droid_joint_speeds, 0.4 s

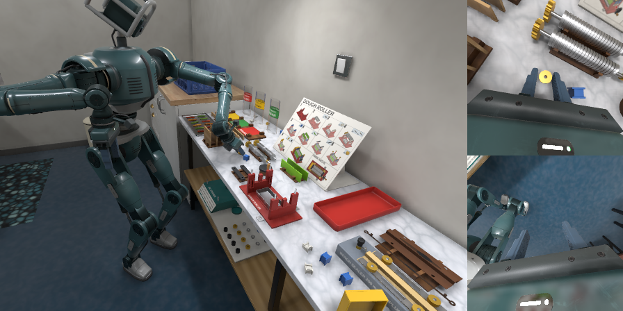R joints 93 96 -91 139 -88 91 12, 269 -347 178, 0 1 -100, 51 -86 -1, 66. L joints 79 21 -112 86 -126 94 -40, 502 201 16, 25 59 -77, 91 -41 -2, 29. Torso joints 402. Base. Camera 908 -842 597, -34 81 -48, 91 41 4

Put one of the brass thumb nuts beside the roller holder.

[0.00, 0.01, 0.00, 0.01, 0.00, 0.00, 0.00, 0.40, 0.05, -0.01, 0.03, 0.08, 0.04, 0.09, 0.04, 0.66, 0.000, 0.000, 0.000, 0.000]
